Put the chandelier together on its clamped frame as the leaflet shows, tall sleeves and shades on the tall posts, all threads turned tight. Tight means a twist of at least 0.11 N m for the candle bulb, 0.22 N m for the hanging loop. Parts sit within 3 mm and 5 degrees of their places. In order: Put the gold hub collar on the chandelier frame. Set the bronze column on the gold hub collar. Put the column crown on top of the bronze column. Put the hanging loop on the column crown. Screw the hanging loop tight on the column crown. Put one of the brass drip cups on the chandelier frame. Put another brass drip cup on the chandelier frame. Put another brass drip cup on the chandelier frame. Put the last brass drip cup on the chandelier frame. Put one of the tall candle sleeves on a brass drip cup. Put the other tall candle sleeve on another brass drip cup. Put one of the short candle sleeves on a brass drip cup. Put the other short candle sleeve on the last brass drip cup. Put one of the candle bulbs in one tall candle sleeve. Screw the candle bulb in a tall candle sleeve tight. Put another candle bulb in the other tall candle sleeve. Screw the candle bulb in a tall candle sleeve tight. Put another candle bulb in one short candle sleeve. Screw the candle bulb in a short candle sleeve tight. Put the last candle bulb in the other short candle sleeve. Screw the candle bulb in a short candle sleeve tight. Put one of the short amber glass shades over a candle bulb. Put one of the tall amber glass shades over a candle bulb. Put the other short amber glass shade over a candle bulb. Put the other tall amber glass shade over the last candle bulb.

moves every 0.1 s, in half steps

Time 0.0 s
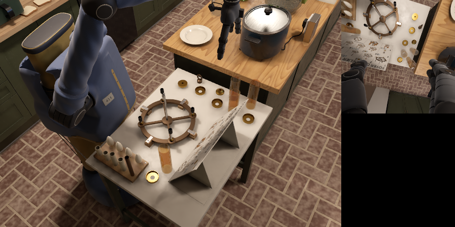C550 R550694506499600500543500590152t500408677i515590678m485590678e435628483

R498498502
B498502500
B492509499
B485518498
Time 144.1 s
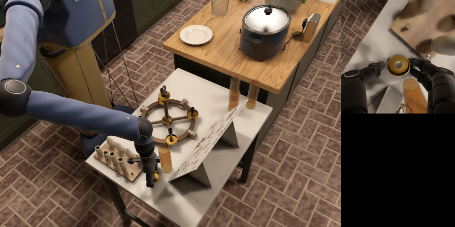C550 R461808418500600500499500600064t500456677i515542678m485543678e371660411

hold
Rt500505500i500495500m500495500
Rt500505500i500495500m500495500
Rt500501500i500495500m500495500
Ri500501500m500495500
Rt500502500i500499500m500499500
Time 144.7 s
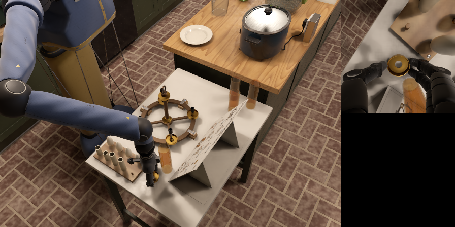C550 R461808418500600500499500600054t500461677i515537678m485537678e371660411

Rt500506499i500497500m500498500
Rt500509498i500494499m500496499
hold
Rm500495499
Ri500494499m500494499
R498484502
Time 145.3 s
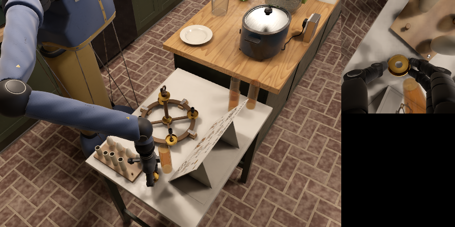C550 R461808418500600500499500600052t500463676i515537678m485537678e371660411

R498464502
R500438504
R499418508
R494406527e478460496
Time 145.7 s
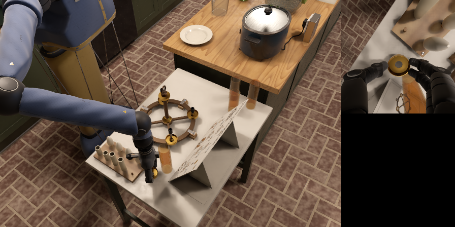C550 R461798418500600500499500600052t500463676i515537678m485537678e367656410

R488404557500502500500
R482414586
R477428600
R476440610e498478500
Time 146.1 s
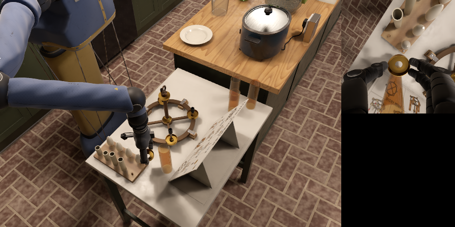C550 R457780434501600499500501600052t500463676i515537678m485537678e362649410

R477448616502502502500e508478501
R475458620
R475462622
R475468622
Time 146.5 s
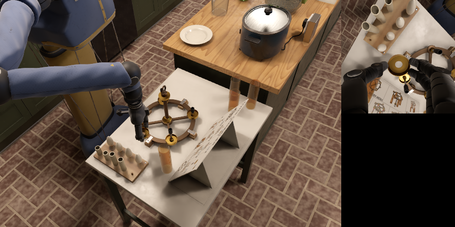C550 R452771457501600499501501600052t500463676i515537678m485537678e364645410

R473474624e543494507
R475482620e547494507
R476490614502502502500e555500510
R479504596
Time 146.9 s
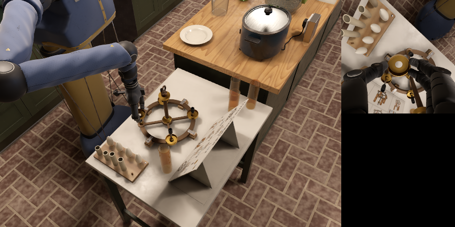C550 R447767482501600499501501600052t500463676i515537678m485537678e375644412

R485520571
R491534543
R495542518
R496538506
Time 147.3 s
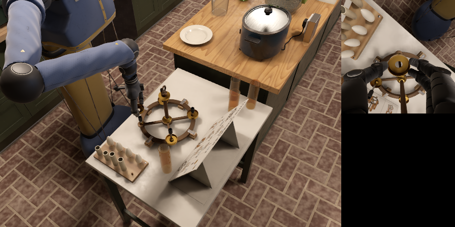C550 R445774491500600500502500600052t500463676i515537678m485537678e383649413

R498524504
R500508502
hold
R498498504
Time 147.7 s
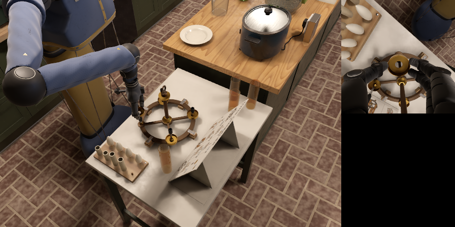C550 R445778491500600500502500600052t500463676i515537678m485537678e384651414

hold
hold
hold
R500514502e498504498
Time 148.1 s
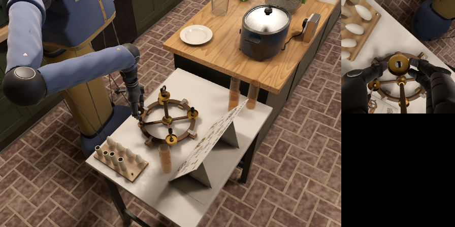C550 R445778491500600500502500600052t500463676i515537678m485537678e384651414

R500530502
R500538502
R500534502
R500526502
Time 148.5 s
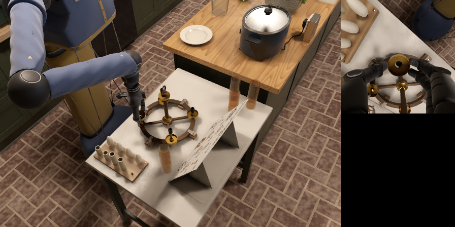C550 R445786491500600500502500600052t500463676i515537678m485537678e385655414

R498514504
R498504504
hold
hold
hold
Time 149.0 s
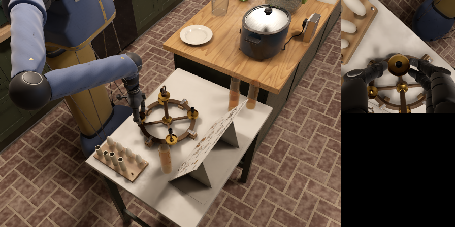C550 R445788491500600500502500600052t500463676i515537678m485537678e385657414

R500518502
R500540502
R498552502
R498546502498500500500e506526504
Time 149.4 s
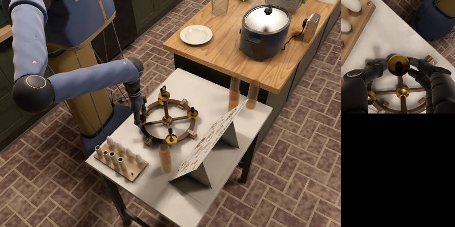C550 R445795491500600500502500600052t500463676i515537678m485537678e386662415

R498532504
R500516504500500500500
hold
hold
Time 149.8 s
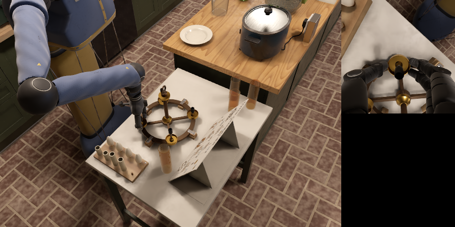C550 R445800491499600500502500600052t500463676i515537678m485537678e388664415

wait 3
Rt500503499i500497499m500497499
R500496502t500501500i500500501m500500501
R500494502t500499500i500502500m500502500
R500488502t500497500i500503500m500503500
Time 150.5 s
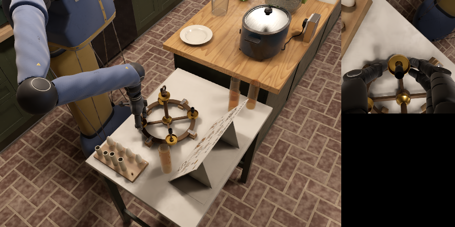C550 R445800491499600500502500600055t500461677i515538678m485539678e388664415

R498470504t500496500i500504500m500504500
R498448502i500503500m500503500
R493420492500502500500t500498500e471452490
R487400481500506500500
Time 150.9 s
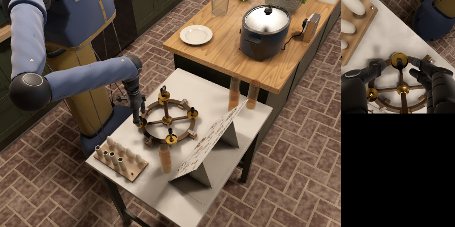C550 R444787490500600500503500600061t500458677i515541678m485542678e385658414

R474398454500508500500t500499500
R463410431500510502500
R451430407500510502500e368462482
R446450396498512500500e357474487
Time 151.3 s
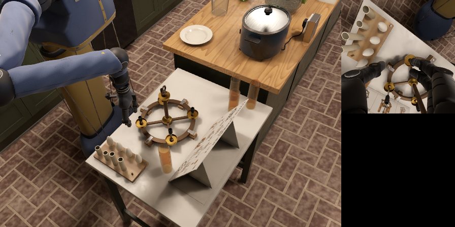C550 R438771477500600500508500600062t500457676i515542678m485542678e363647410

R444470390498512500500e355486493
R443482388498512502500
R443496386498510502500
R444510392500510500500
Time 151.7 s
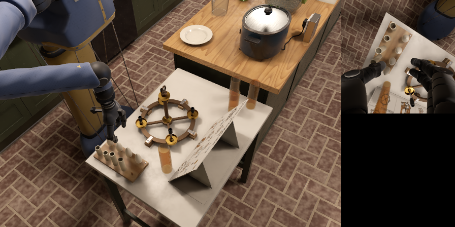C550 R424768450500600501517499599062t500457676i515542678m485542678e335647410

R451522405498508500500
R458530423498508500500e433514511
R474536450e466510507
R488536475e486510501
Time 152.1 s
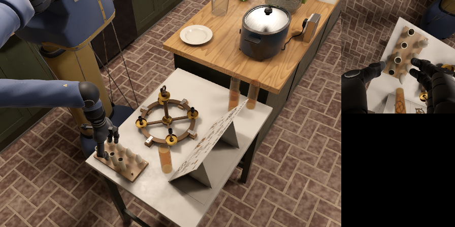C550 R417775435500600501522499598062t500457676i515542678m485542678e320650412

R496528494e498510500
R498516502498502500500e498508500
R498506504e498504498
Re498502500
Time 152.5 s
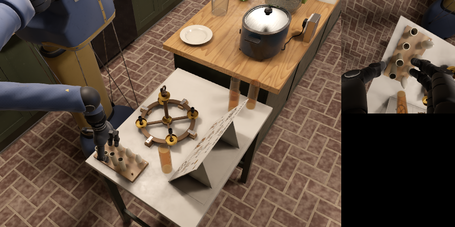C550 R417779435500600500523500597062t500457676i515542678m485542678e321651412

hold
R500496502
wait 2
Rt500508500i500491500m500491500
Rt500512500i500488500m500488500
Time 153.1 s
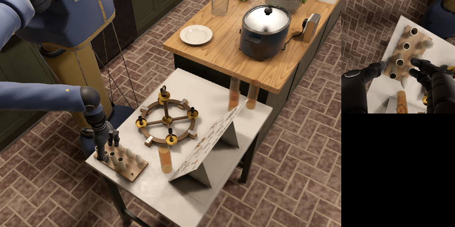C550 R417779435500600500523500597059t500459677i515540678m485540678e321651412

Rt500512500i500488500m500487500
Rt500504500i500497500m500497500
Rt500504499i500496499m500497499
Rt500503500i500496500m500496500
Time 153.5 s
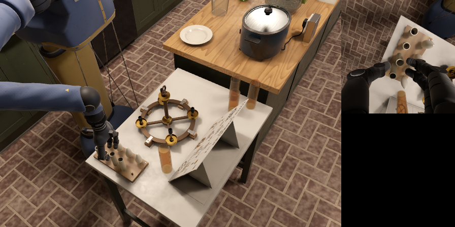C550 R417779435500600500523500597037t500470676i515529678m485529678e321651412

Rt500504500i500495500m500495500
Rt500501500i500499500m500499500
Rt500503499i500497499m500498499
Rt500502500i500498500m500498500
Rt500502500i500498500m500498500
Rt500504499i500497499m500496499
Rt500499500i500501500m500501500
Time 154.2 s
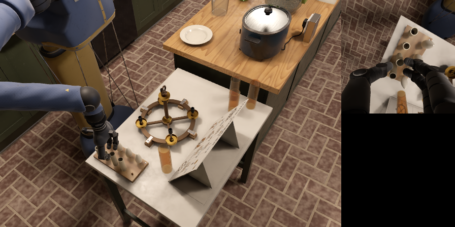C550 R417779435500600500523500597026t500475676i515524678m485524678e321651412

Rt500501500i500498500m500498500
R500506504t500499501i500501501m500501501
R502524506
R502540506
R500544504
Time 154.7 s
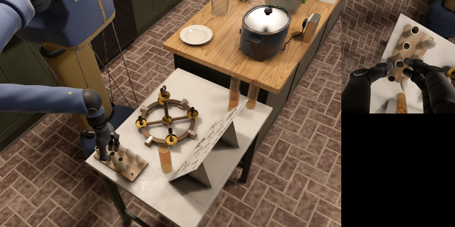C550 R417783435500600500523500597027t500475676i515524678m485524678e323652411

R498534504
R498522504
R498508502
R498500502
